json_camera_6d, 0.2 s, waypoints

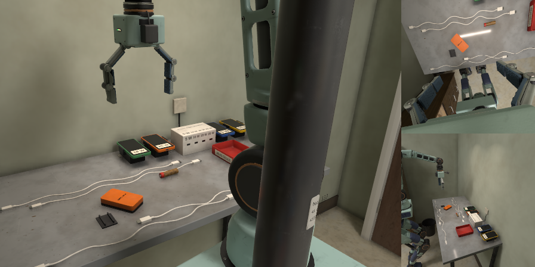R -136 -84 771, -3 93 36, 77 -21 61, 138. Base. Camera 1316, 3 -93 -36
{"arm": {"position": [-0.136, -0.084, 0.771], "rotation": [-0.642, -0.292, 0.709, 0.766, -0.212, 0.607], "gripper": 0.138}, "base": [0.000, 0.000, 0.000]}

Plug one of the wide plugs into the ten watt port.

{"arm": {"position": [-0.136, -0.084, 0.771], "rotation": [-0.642, -0.292, 0.709, 0.766, -0.210, 0.607], "gripper": 0.138}, "base": [0.005, -0.027, 0.000]}
